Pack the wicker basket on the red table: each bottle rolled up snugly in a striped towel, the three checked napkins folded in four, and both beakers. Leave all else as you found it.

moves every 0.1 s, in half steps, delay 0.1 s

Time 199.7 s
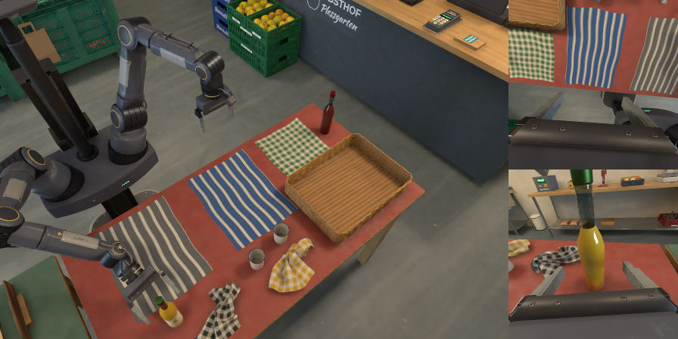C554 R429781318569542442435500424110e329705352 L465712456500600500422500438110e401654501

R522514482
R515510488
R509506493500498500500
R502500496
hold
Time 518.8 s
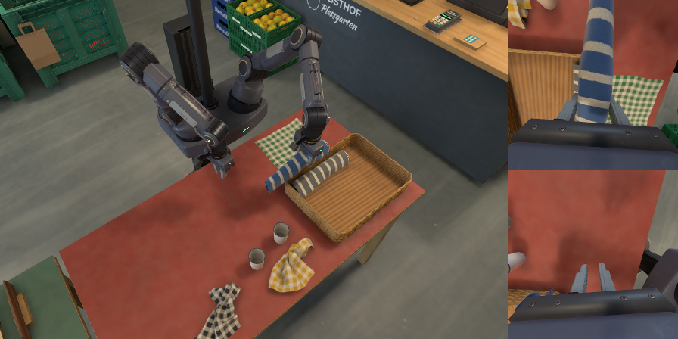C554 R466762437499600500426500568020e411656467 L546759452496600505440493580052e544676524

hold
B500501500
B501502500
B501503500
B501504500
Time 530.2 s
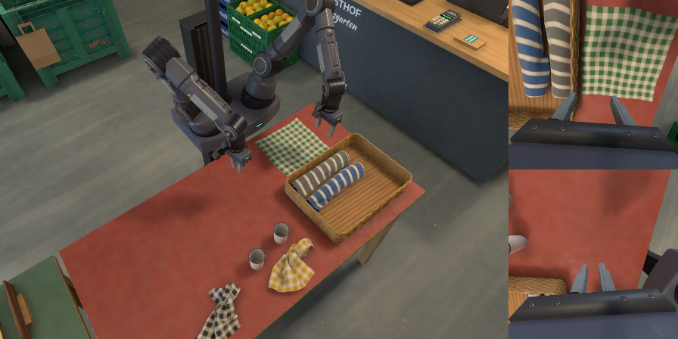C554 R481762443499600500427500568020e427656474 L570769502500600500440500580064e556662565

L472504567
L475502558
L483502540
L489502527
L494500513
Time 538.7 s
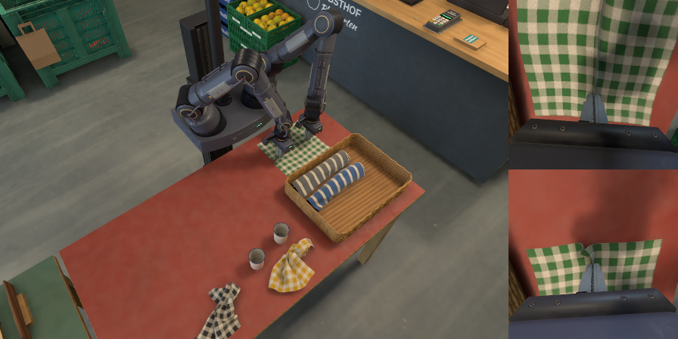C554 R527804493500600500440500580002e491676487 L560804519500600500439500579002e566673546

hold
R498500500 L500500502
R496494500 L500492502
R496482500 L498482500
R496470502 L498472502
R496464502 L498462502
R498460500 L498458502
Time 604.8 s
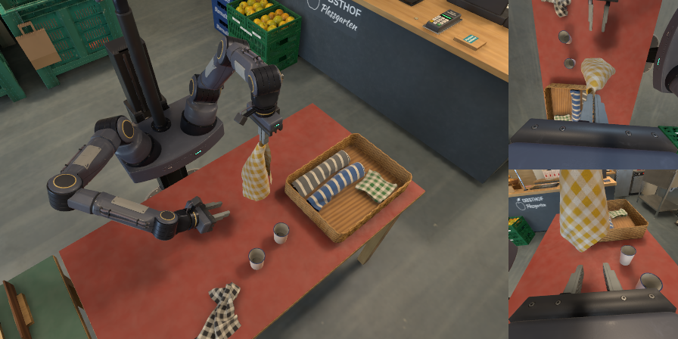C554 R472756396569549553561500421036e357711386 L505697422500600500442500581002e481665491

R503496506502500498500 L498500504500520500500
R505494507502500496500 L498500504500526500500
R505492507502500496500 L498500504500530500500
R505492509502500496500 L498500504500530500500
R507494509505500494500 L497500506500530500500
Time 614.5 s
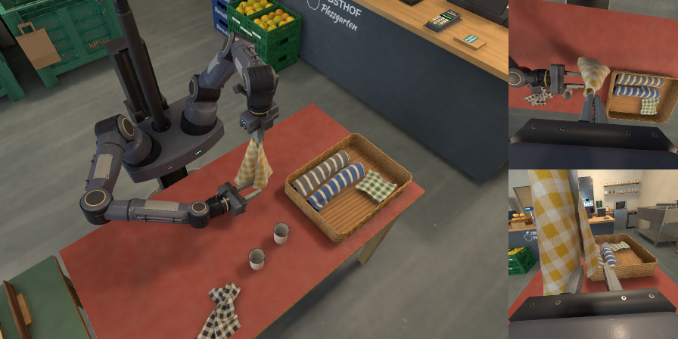C554 R501749415578521559560500420036e377728383 L502698424500600500578500563002e484665496

R515500514
R509500509
hold
hold
hold
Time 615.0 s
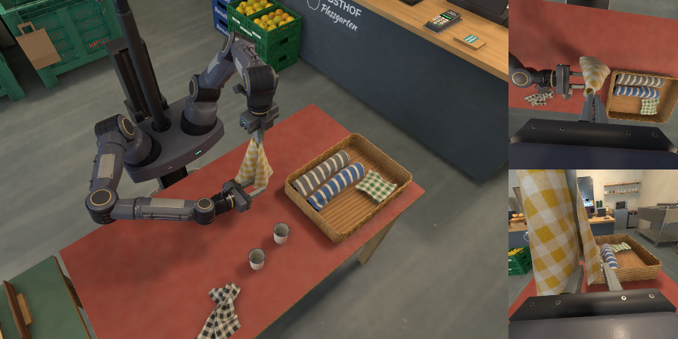C554 R504750417578521559560500420036e380728384 L502698424500600500578500563002e484665496

hold
R500498502
hold
hold
hold
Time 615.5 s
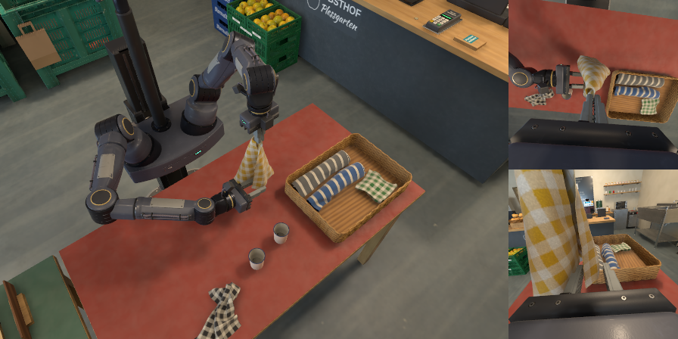C554 R504750417578521559560500420036e380728384 L502698424500600500578500563002e484665496

hold
hold
R498498502500500500494
hold
R500498502500500500494
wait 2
R498500502500500500494
hold
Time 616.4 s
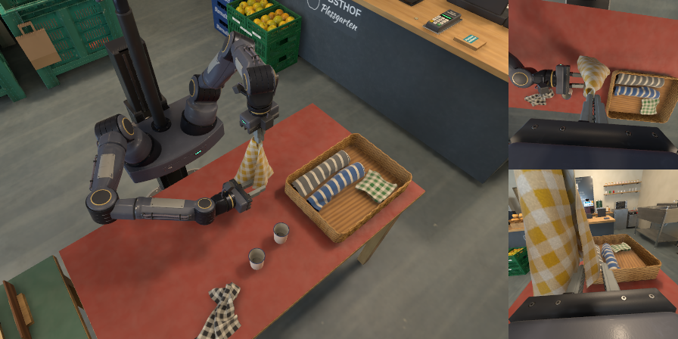C554 R504750417578521559560500420024e380728384 L502698424500600500578500563002e484665496

R498498502500500500494
hold
R500498502500500500494
hold
R500500502500500500496
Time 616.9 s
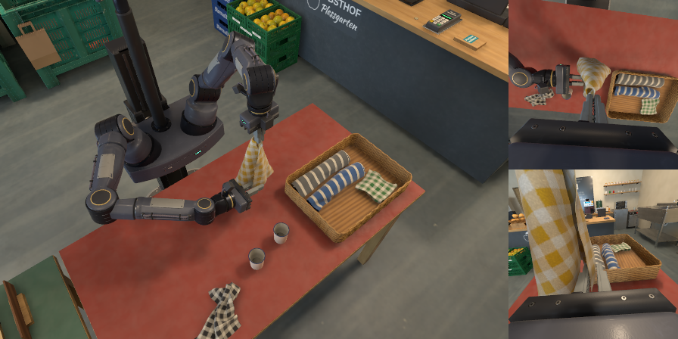C554 R504750417578521559560500420012e380728384 L502698424500600500578500563002e484665496

hold
R498498502498500500497
hold
hold
hold
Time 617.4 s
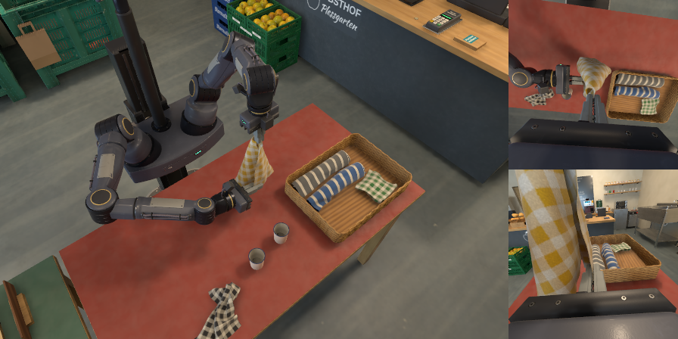C554 R504750417578521559560500420002e380728384 L502698424500600500578500563002e484665496

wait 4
R494498497500500502500 L498500502498500502500
R489498493497500506500 L498502500496500502500
R481498486493500509500 L496504498494500503500
R474496481488500513500 L496504496492498503500
R467494474486500519500 L496506496489496505500
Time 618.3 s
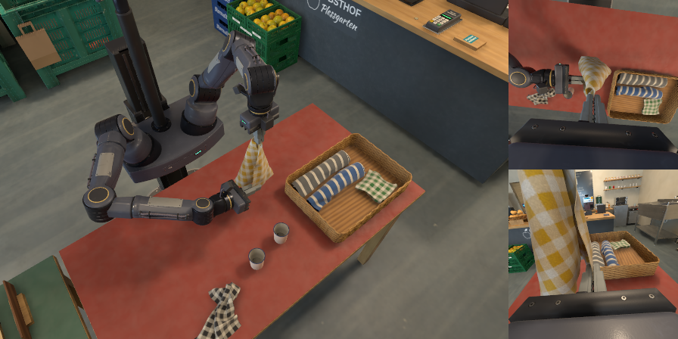C554 R501750415577527558560500420002e377721384 L501699423498600497577503563002e485665498

R461494469483500522500 L495506493489496507500
R461494467483500522500 L495508491487496507500
R460494465483500522500 L495508491487496507500
R459494467483500522500 L495508493487496507500
R461492469483500522500 L495510491487496507500
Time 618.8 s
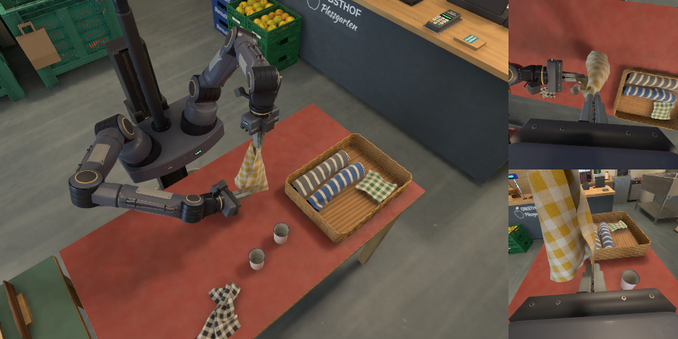C554 R490748405569551551560500420002e373703388 L500702420493599486574515565002e487664503

R461490469483498522500 L493512491489498507500
R461490469483498522500 L493512493489498507500
R461488469483500522500 L493514491489496507500
R463486472483500522500 L493514491489496507500
R463486470483500522500 L495514491489498507500
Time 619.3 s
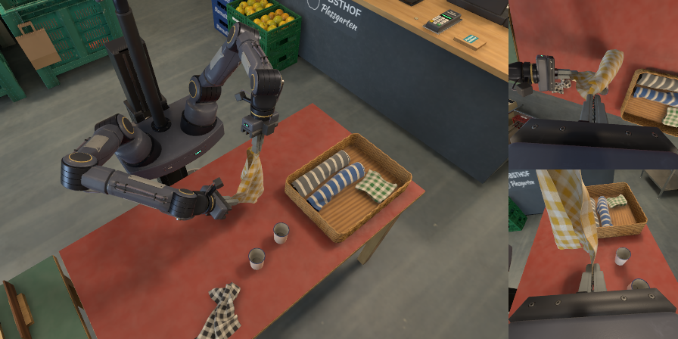C554 R481746397558569543560500420002e372693393 L499705418488596477571525566002e488663507

R461486469483500522500 L495514491489498507500
R463486472483500522500 L495518493489498507500
R465486474483500522500 L493520493489498507500
R468488478483500522500 L495522493489498505500
R472488481483500522500 L495522493491498505500
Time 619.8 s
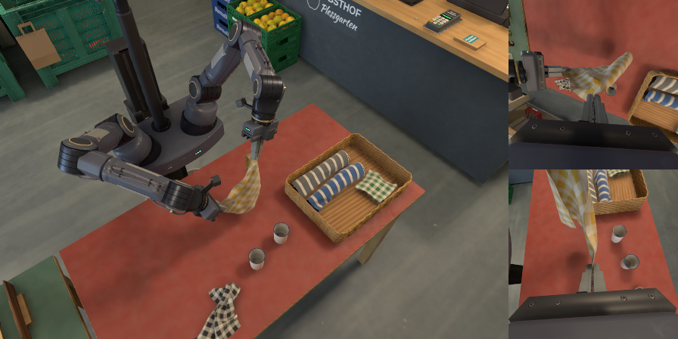C554 R470742388540587530560500420002e374682400 L497711415482592466568537564002e490663511

R474488483483500522500 L497526494491498507500
R476488485483500522500 L495530493491498507500
R475488487483500522500 L497532494491498505500
R475488487483500522500 L497530494491500505500
R477488485483500522500 L496530496491500507500
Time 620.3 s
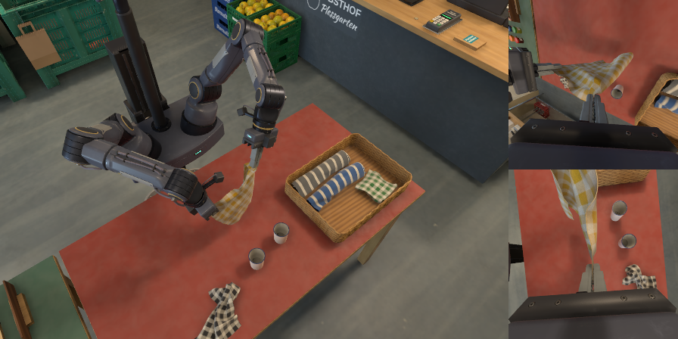C554 R463739383521597516560500420002e379678405 L497719412478588458564545562002e493664513

R477488485483500522500 L494530495491498507500
R479488488484500520500 L494526495493498505500
R481490492488500517500 L496520496494500503500
R487492494491500511500 L498514498496500504500
R491496495493500507500 L498508500
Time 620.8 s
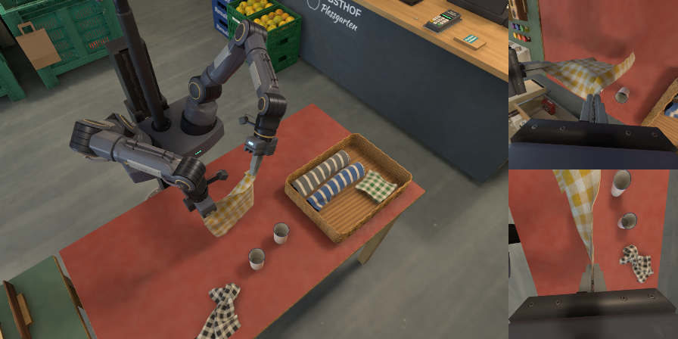C554 R458737380503600502560500420002e384675408 L496726411473584453562553559002e495666514

L498504500
L498500502498500500500
hold
hold
hold
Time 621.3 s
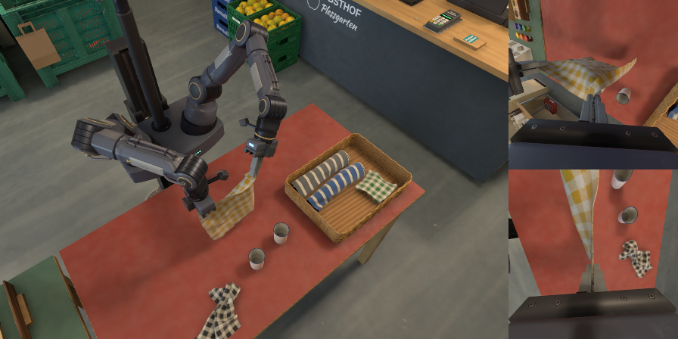C554 R458736379500600500560500420002e384675408 L496727410473583452561554558002e495666515

hold
L498498500
L496498500
hold
hold
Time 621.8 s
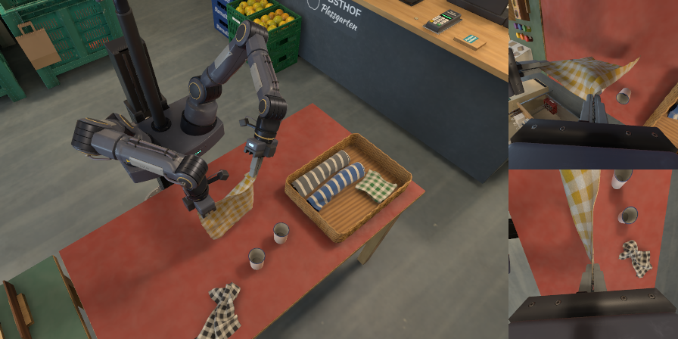C554 R458736379500600500560500420002e384675408 L496727410473583452561554558002e495666514

hold
hold
hold
hold
hold
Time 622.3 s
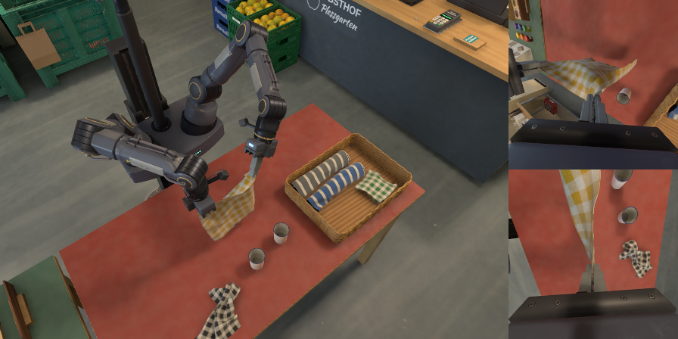C554 R458736379500600500560500420002e384675408 L496727410473583452561554558002e495666515

hold
hold
hold
hold
hold
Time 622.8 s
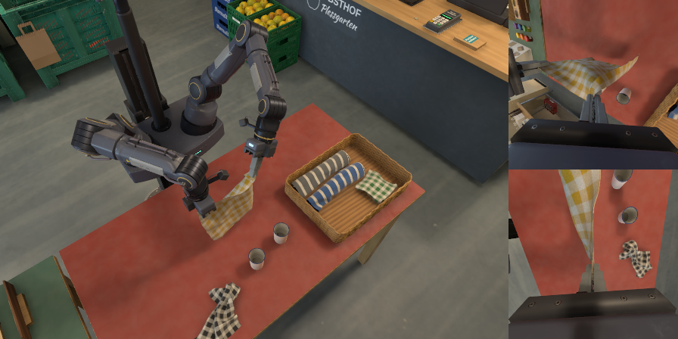C554 R458736379500600500560500420002e384675408 L496727410473583452561554558002e495666515

hold
hold
hold
hold
hold
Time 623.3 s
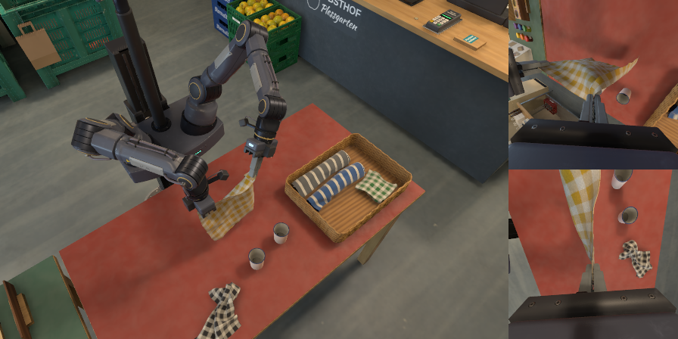C554 R458736379500600500560500420002e384675408 L496727410473583452561554558002e495666515

hold
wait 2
R495498506 L495500506
R493500509 L493500509
R488500515 L490500515
R484500520 L488502519
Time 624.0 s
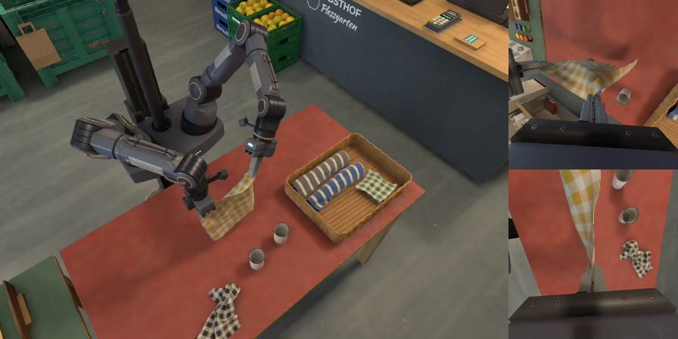C554 R457737380500600500560500420002e383674409 L495728411473583452561554558002e495665516

R479502526 L483504524502498500500
R477502530e473490503 L479506530
R472504535 L476508536
R469504539 L476508538
R467504543 L473510541
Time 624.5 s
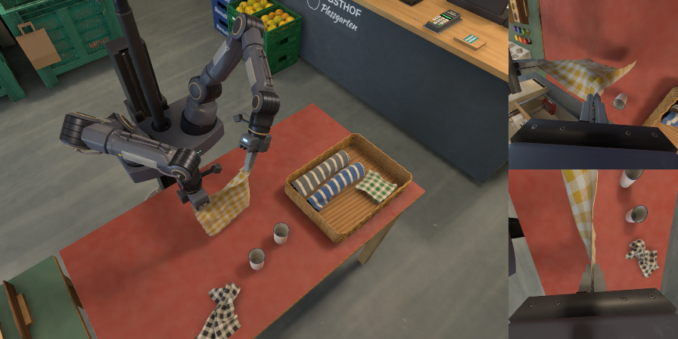C554 R451738388500600500560500420002e375670412 L490730419473584452560553559002e491662523

R467504543 L471510541
R467504541 L473508541500498502500
R467504541 L473508541
R469504541 L473510539502498500500
R467504541 L471508539
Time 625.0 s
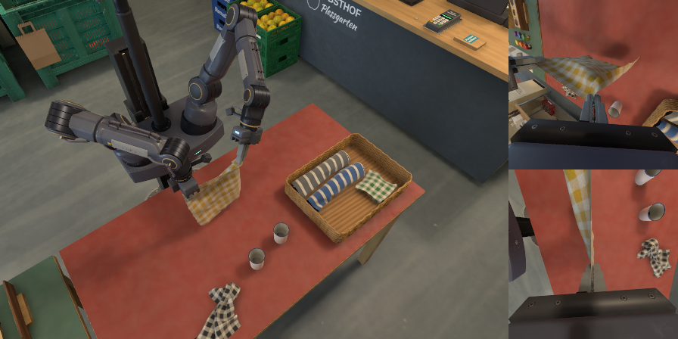C554 R442739399500600500560500420002e366664418 L483732430473583452559554560002e485658532

R467504541 L473508541
R467504541 L473508541
R469506541 L471510541502498502500
R467506541 L471510541
R467504541 L471508539
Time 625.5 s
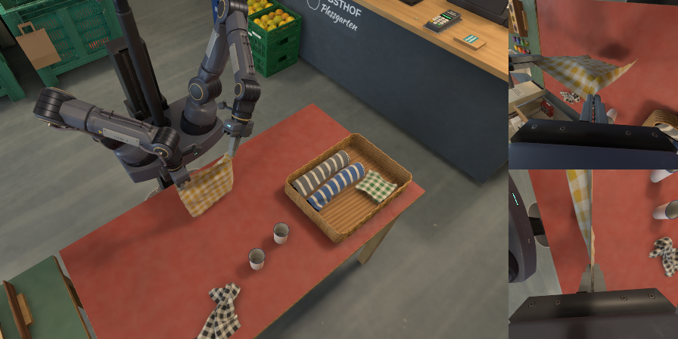C554 R434741410500600500560500420002e359660425 L475735440473584452558553562002e476655540

R467504541 L471508539500498500500
R472504535 L476506536
R476504532 L478506532
R481504526 L483506526
R484502520 L487504523
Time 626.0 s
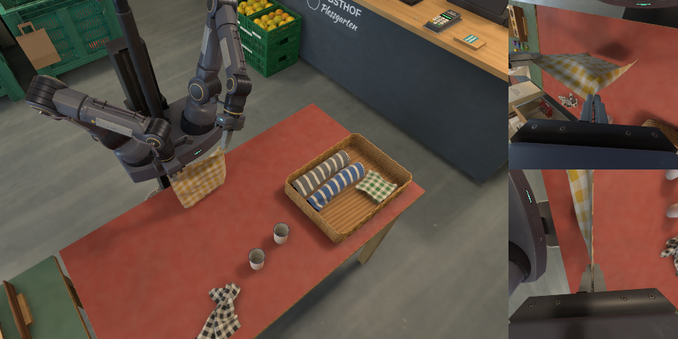C554 R426742419500600500560500420002e353657432 L468738450474584452557553562002e467654546

R486500517 L490502517502498502500
R491500511 L493500511
R495500506
R498498502
hold
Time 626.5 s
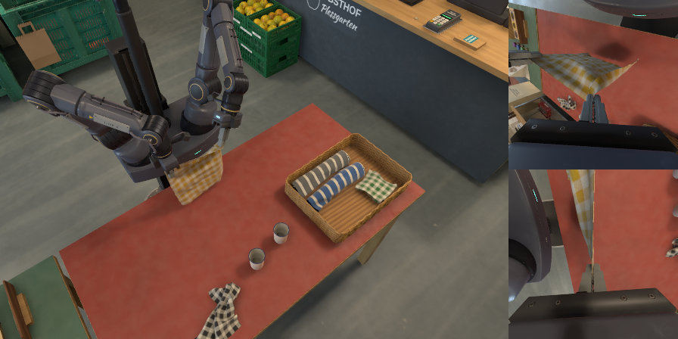C554 R424743422500600500560500420002e352656434 L466738452473584453556554563002e465653548

R498498500500498500500
hold
hold
hold
hold
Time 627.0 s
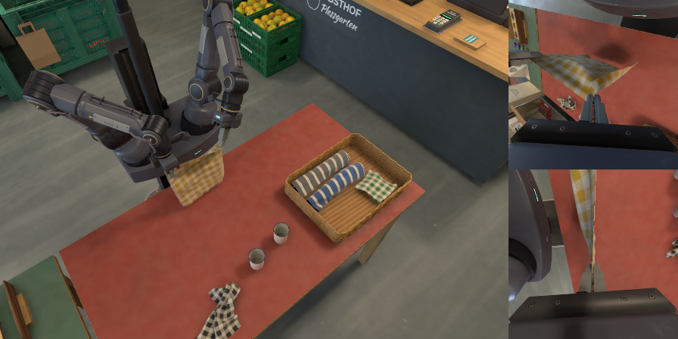C554 R424743422500600500560500420002e352656434 L466738452473584453556554563002e465653548

hold
hold
hold
hold
hold
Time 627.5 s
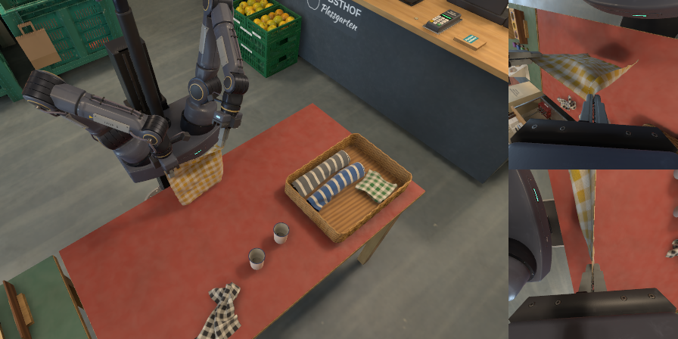C554 R424743422500600500560500420002e352656434 L466738452473584453556554563002e465653548

hold
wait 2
L502500502
R502502498502500500500 L502502500
R505506494502500502500 L504506496
R507512491504500504500 L507512491
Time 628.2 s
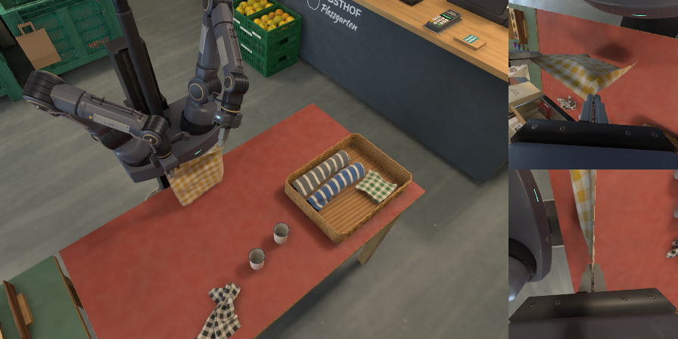C554 R424744422500600501560501420002e353657433 L466739452473584453556554563002e466653547

R512518487506500505500 L510518485502500500500
R514524483508500505500 L512524481504500502500
R516526482508500505500 L514528479504500502500
R516528480508500505500 L517528478504500502500
R516526480508500505500 L517528478504500502500
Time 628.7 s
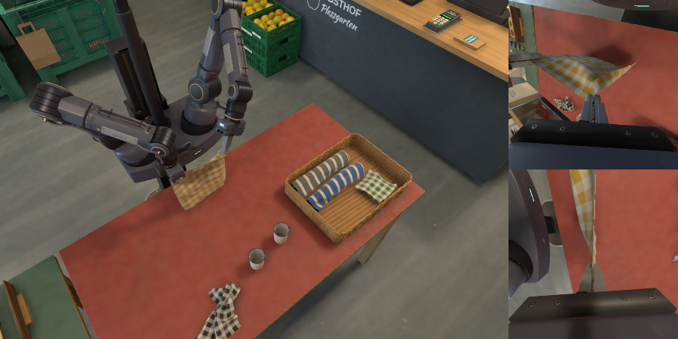C554 R428750418495600507560509420002e361661423 L470745447471585455556553564002e478656539

R516524480506502505500 L517528478504500502500
R515524477506500505500 L519526476504500502500
R515526477508500505500 L519526478504502502500
R515526477508500505500 L517528478
R516526480506500505500 L517528476504500500500
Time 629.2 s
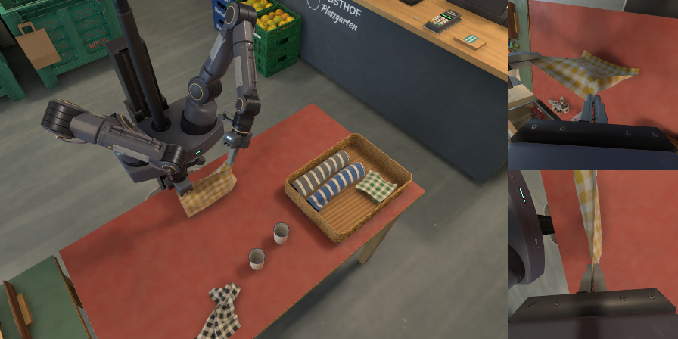C554 R433757411490598514559517421002e369668413 L475753440468585459555552565002e489661529

R514526479506500505500e528532467 L517526476504500502500
R514526479506500505500e526534467 L519526478502500502500
R514526479506500505500 L519530478502500502500
R514526479506500505500 L517530478502502502500
R514528479506500505500 L516528480502502502500
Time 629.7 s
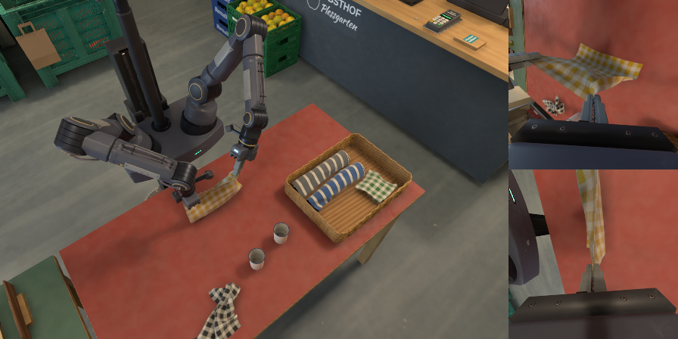C554 R437764406485597519558524422002e375675407 L480761434466586461554551567002e496665521

R514528479506500505500 L516528480502500502500
R514528479506500505500 L517528478502500502500
R514526479506500503500 L517528478502500502500
R514526479506500503500 L517528478502500502500
R514528479506500505500 L517530478502500502500
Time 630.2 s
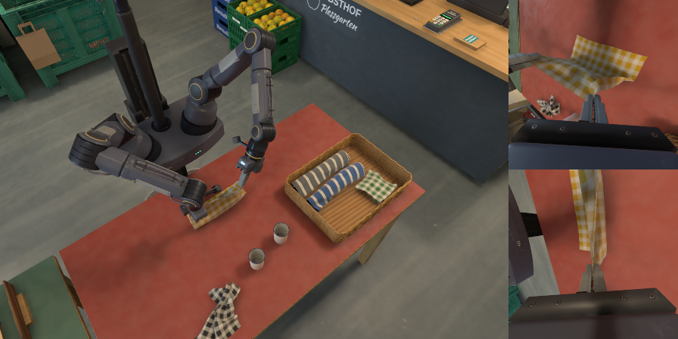C554 R442772399481595525557532424002e384685400 L485770427463586463553552567002e504674511

R514528479506500505500 L517530478502500502500
R514528479 L519530478502500502500e527540477
R514528479502500502500 L516528480502500502500e527542479
R514528479504500502500 L516528480502500502500e521538474
R514526479 L517528478502500500500
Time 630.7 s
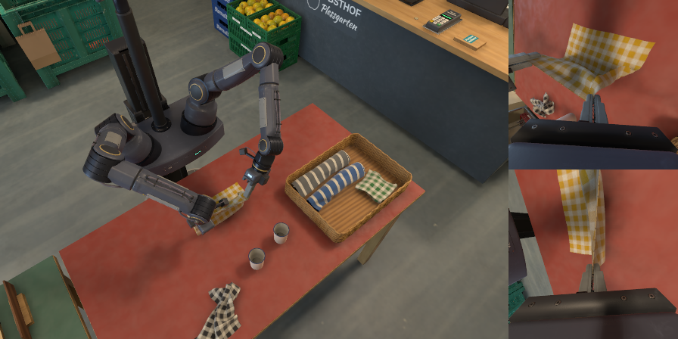C554 R447781393477593529556537426002e392695396 L490778421461585465552552568002e510684505

R514526479502500500500 L517530478502500502500
R514526479502500502500 L516530480502500502500
R514526479502500502500 L516528480502500502500
R514528479502500502500 L516528480502502502500
R515528477502500500500 L517530478
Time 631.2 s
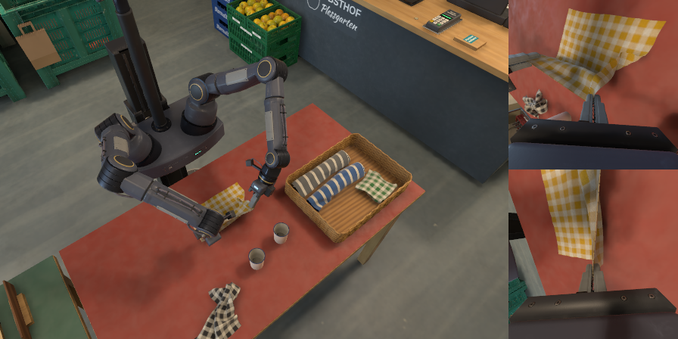C554 R451788388476592531555539426002e397702395 L494786415459585467552552568002e513692499

R515528477502500500500 L517530478502500502500
R514526479 L517528478502500502500
R514526479 L517528478
R515526477 L517528478500502502500
R515526477 L517526478
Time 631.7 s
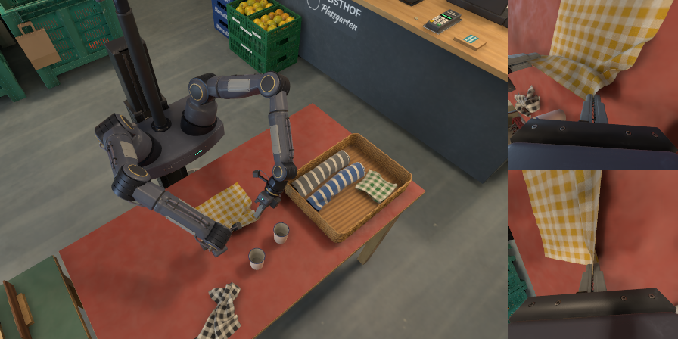C554 R456796381475591533555541427002e406715395 L500795408456584469551552568002e516705491

R514524479 L516524480
R510518485 L512518483
R507512489 L509512489
R503506492 L507506493
R500502498
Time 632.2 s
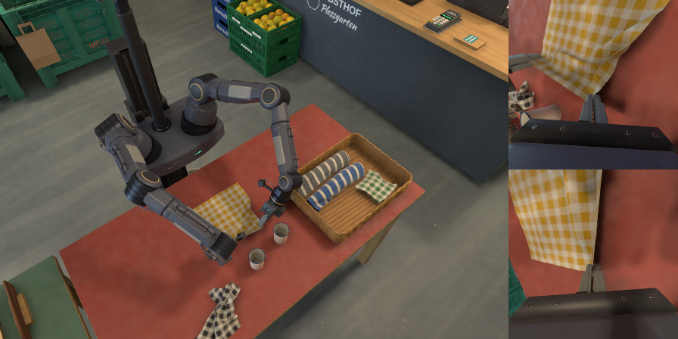C554 R459802376475591533555541427002e411722396 L504801403455584469551552568002e516711487

hold
L500498502
hold
R498498502500500500514 L500500502500500500514
hold
hold
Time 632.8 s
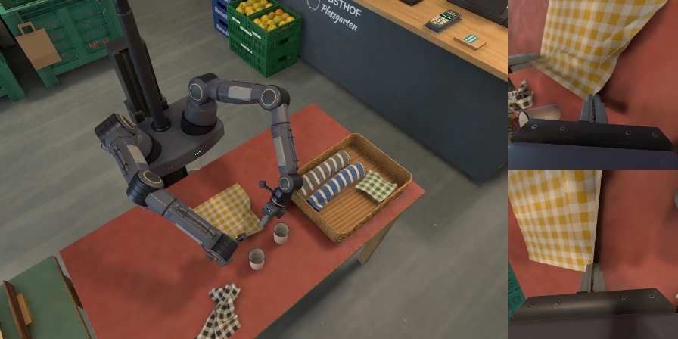C554 R460802376475591533555541427002e411723396 L504801402455584469551552568002e516711486

hold
hold
hold
hold
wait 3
R500498500 L500498504
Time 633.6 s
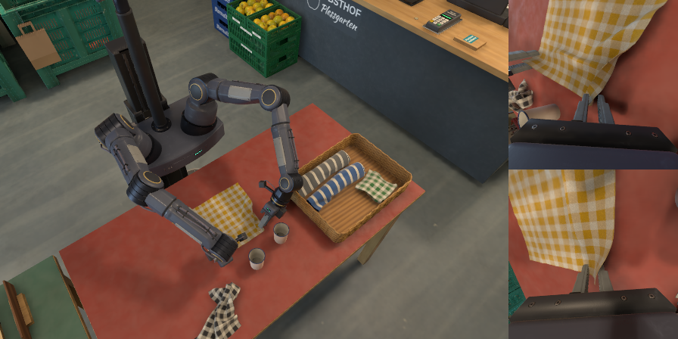C554 R460802376475591533555541427016e411723396 L504801402455584469551552568016e516711486

R502496498498500498500 L503498506502500498500
R505494494496500498500 L509498511504500496500
R505490491494500495500 L513500513505500494500
R508488487494500495500 L516500518507498493500
R510482485493500493500 L520498520507498491500
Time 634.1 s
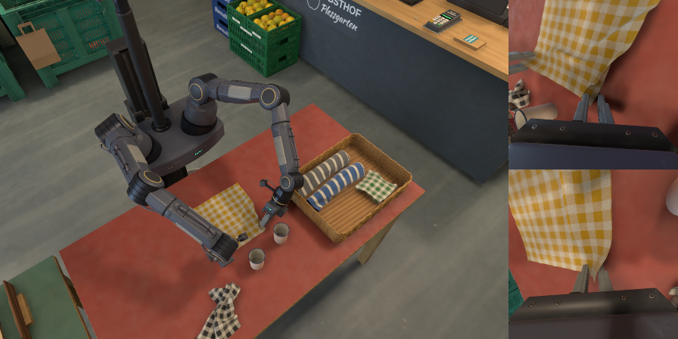C554 R461801374478593530556537426016e411722397 L506801405458586472553549570016e515709487

R512478487489500491500 L520490520509498489500
R509472489487500490500 L518484518511496489500
R505466491485500490500 L514472516512492487500
R503462494485500490500 L510462515513486487500
R502456498485500488500 L503452512514482485500
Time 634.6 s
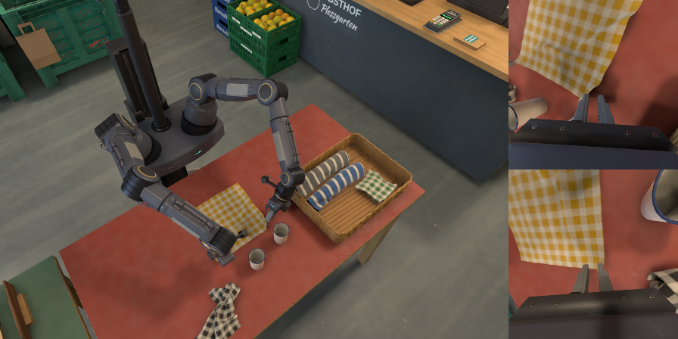C554 R464794370485597519558524422016e407711396 L512797409468592478553536577016e511700487

R500454502485500488500 L499450512514480485500
R495460508487500490500 L493452511513478489500
R494466513489500491500 L487458511515474492500
R492474519493500493500e474470501 L481470510513472493500
R490480521494502495500 L479476508511470493500
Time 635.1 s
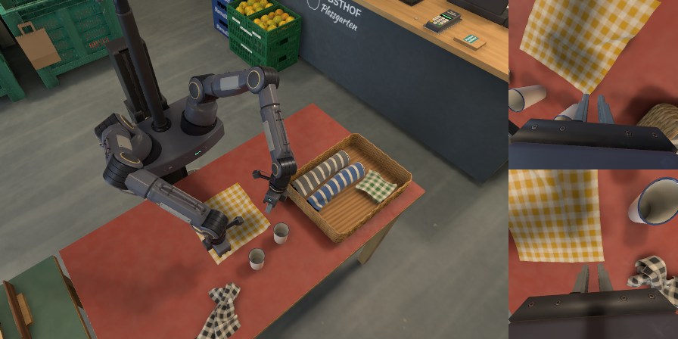C554 R464783372495600507560509420016e398698397 L510785412482597486537520591016e502687486

R489484525494502495500 L477478507511468495500
R487486525 L475482509511468495500
R487488527496500498500 L475482511509468495500
R489488527494502495500 L475482511509468495500
R487488527 L473482511511466495500
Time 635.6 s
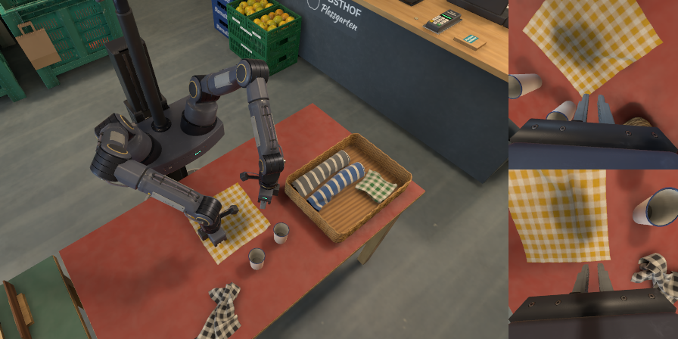C554 R461780378498600503559503419016e392689400 L504780414490599491509510599016e493679484

R485490528496500498500 L473486511510466497500
R485494530 L472490513508466497500
R484496532498502498500 L472494515506466497500e465480492
R484500536 L472500517504468496500
R482502538 L472504519504468496500
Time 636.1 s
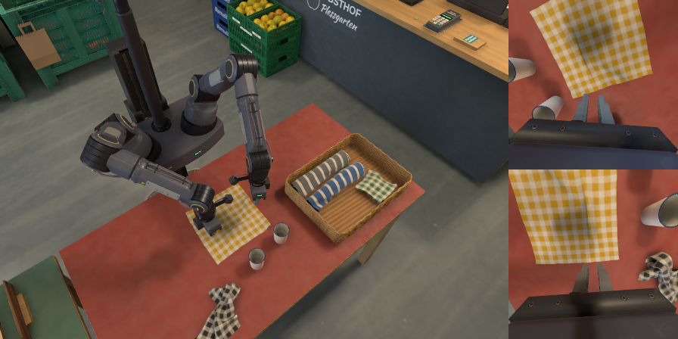C554 R457778386501600500558499419016e388683402 L497778418496600496477502597016e484673482

R482504538 L472504519504466496500
R482504538 L472502519504468496500
R484504534500502500500 L474504517502470496500
R486502531 L478504516502476498500
R489502523 L483502512502482498500
